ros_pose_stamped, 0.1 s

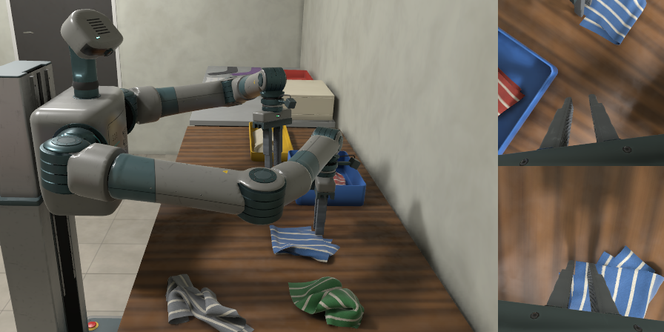R 681 -32 19, 0 -2 -100, -3 -100 2, 24. L 558 161 137, 4 -14 -99, -72 -69 6, 30. Base. Camera 449 -1204 676, 2 93 -37, 100 -2 2
right_pose: {position: {x: 0.6813, y: -0.0315, z: 0.0192}, orientation: {x: 1.000, y: -0.014, z: -0.002, w: 0.008}}
right_gripper: {position: 0.0240}
left_pose: {position: {x: 0.5585, y: 0.1609, z: 0.1372}, orientation: {x: 0.918, y: -0.391, z: 0.047, w: 0.055}}
left_gripper: {position: 0.0295}
base: {forward: 0.0000, left: 0.0000, turn_left: 0.000}

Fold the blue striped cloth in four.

right_pose: {position: {x: 0.6811, y: -0.0300, z: 0.0173}, orientation: {x: 1.000, y: -0.014, z: -0.002, w: 0.008}}
left_pose: {position: {x: 0.5586, y: 0.1609, z: 0.1370}, orientation: {x: 0.918, y: -0.391, z: 0.047, w: 0.055}}
base: {forward: 0.0000, left: -0.0002, turn_left: 0.000}
